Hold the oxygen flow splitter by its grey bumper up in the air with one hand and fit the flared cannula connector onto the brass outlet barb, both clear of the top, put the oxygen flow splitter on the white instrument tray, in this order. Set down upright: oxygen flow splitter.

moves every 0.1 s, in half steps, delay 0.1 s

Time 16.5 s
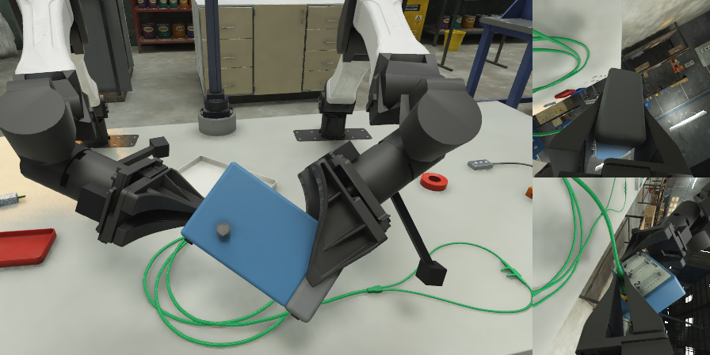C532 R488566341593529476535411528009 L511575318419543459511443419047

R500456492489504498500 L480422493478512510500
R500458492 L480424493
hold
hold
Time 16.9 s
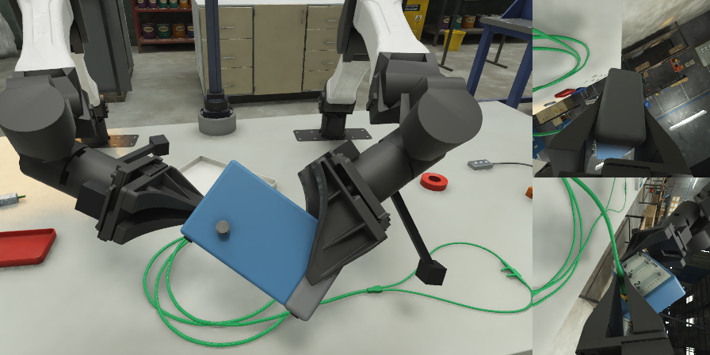C532 R487566341592530476536411528009 L510575319419543460510443418047

R499462504499500502500 L479422505484508512500
R496462515506498507500 L475418523493508514500
R489446523512498514500 L467424551507508519500
R487428522512500516500 L457426576518510522500
R484420502506504517500 L439432603529514526500
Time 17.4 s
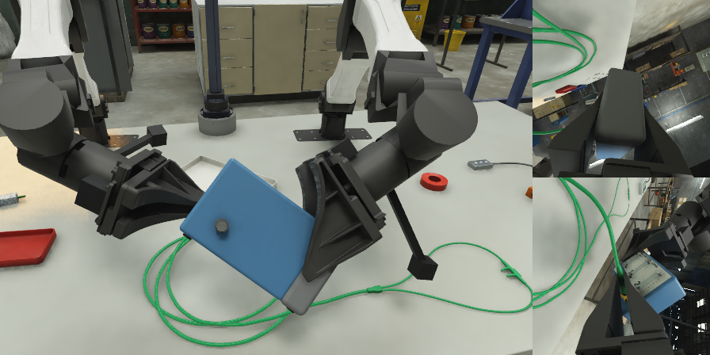C532 R486564345590539481542411520009 L509576324418544463514453413047

R482418476496508515500 L419436625534522531500
R486416442478512510500 L404448639535532533500
R485418411459518500500 L391462646535542535500
R478422400448522473500 L388472632529546534500
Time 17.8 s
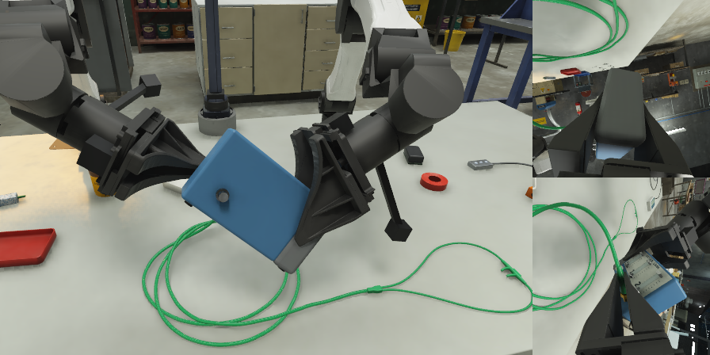C532 R484557351586551491551415507009 L507572335417544467521470407047

R472424400446528447500 L388478624
R468426401446536429500
R465420397448546422500 L388466614520548532500
R466422393459554415500
